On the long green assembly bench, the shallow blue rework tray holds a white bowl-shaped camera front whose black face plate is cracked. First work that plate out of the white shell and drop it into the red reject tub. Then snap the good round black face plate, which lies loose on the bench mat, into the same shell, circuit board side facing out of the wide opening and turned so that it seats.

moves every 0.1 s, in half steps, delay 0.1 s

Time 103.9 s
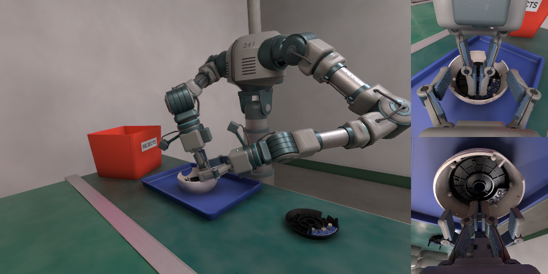C512 R498558391528596494519500598004e477505474 L496554392406529519519499598091e624525395

R490488502499500498500 L506528504
R490486502
R490484502
hold
hold
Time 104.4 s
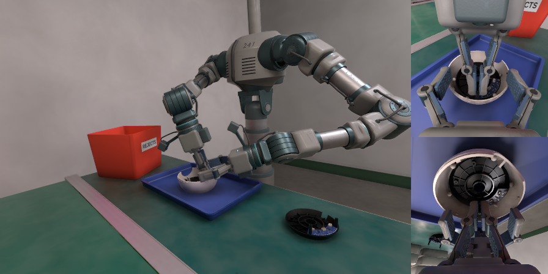C512 R497558391530595494519500598004e476505474 L496554392406528519519499598091e624525395

R491484504 L505528502
R491484509 L506530499
R492484510
R492484510502500499500
hold
L506530499
R493484508
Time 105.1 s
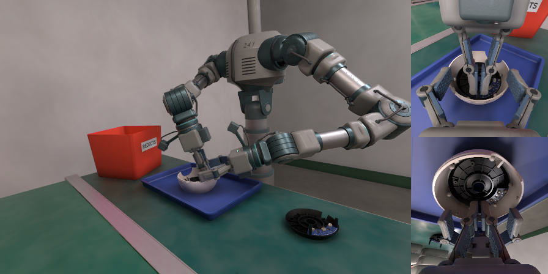C512 R497558391530595493520501598004e475506475 L496554391406528519519499598091e624526395

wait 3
R492482510 L506532499
R492480510501500497500
R492480510 L508532499
hold
hold
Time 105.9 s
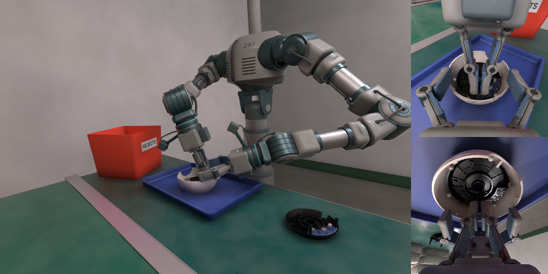C512 R497558392530595493521501598004e475507476 L496554392406528518519499598091e624526395

R492480506
R492480501 L509532500
R490480498 L508532503
R489480494 L509532505
R490480492
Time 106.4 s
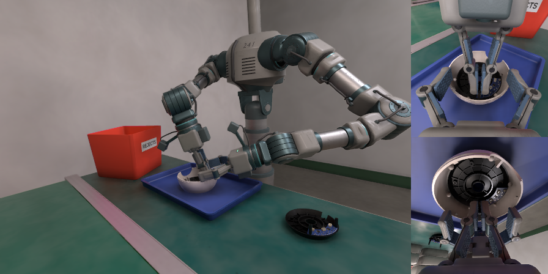C512 R497558391531595495519499598004e476505474 L496554392406528518519500598091e624526395

R489480490 L510532507
hold
hold
hold
R491480500 L509532505
